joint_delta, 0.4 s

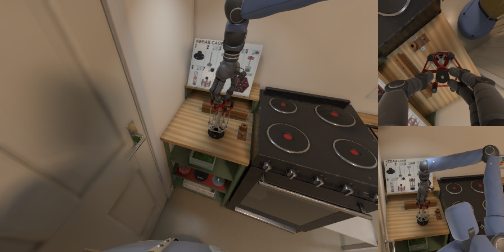R joints 126 22 -122 105 -66 28 40, 743 -70 253, -1 0 -100, -64 77 1, 33, tips 0 -28 176, 15 27 178, -15 27 178. Torso joints 658. Base. Camera 137 7 655, 69 10 -71, 15 -99 0

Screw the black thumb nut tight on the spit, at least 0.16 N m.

R532479450503553522060499t500499500i500500500m500500500 B500500500
